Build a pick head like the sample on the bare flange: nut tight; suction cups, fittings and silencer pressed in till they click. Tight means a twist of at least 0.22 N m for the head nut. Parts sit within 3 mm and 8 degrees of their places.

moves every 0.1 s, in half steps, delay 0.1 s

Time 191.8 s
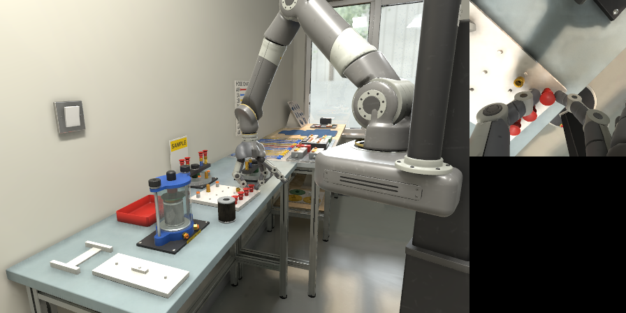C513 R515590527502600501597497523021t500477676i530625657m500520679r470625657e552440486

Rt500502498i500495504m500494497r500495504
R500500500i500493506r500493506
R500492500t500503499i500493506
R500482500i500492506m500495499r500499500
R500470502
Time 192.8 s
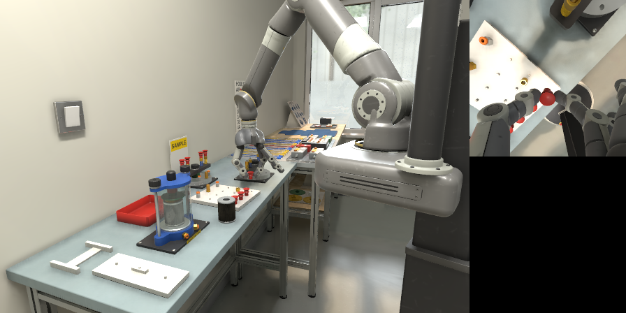C513 R515577534502600501597498523019t500477676i530612667m500519678r470615665e557435482

R492444595
R493456593e505524538
R495472583
R495490567
R495504542
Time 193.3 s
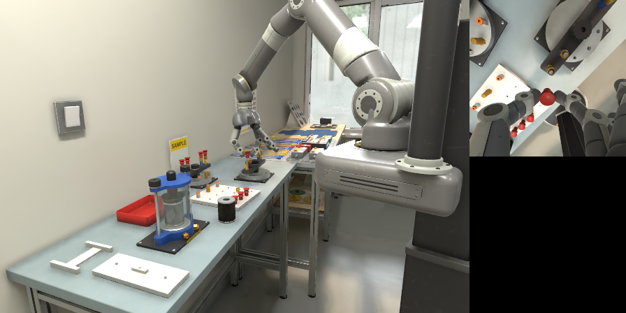C513 R513563558503600500597497523019t500477676i530611667m500519678r470616665e558439490

R497512520
R500510508
hold
hold
hold
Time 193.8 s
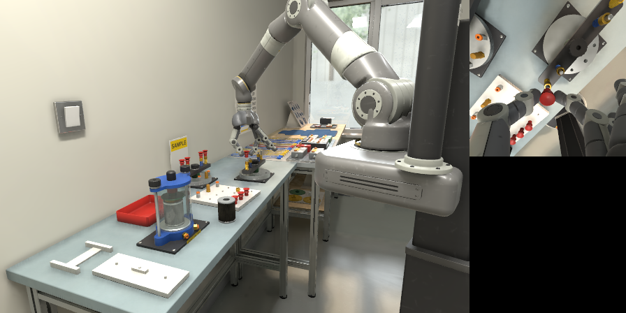C513 R512565564503600500597497523019t500477676i530611667m500519678r470616665e557443494

R502506500t500510497m500485494r500501499
R502512500502500500500t500520492i500498501m500470486r500500499
R502514500t500529486i500494504m500457475r500498502
R500512500t500529485i500492505m500457474r500497502
R500514500t500529486i500492505m500456474r500497502
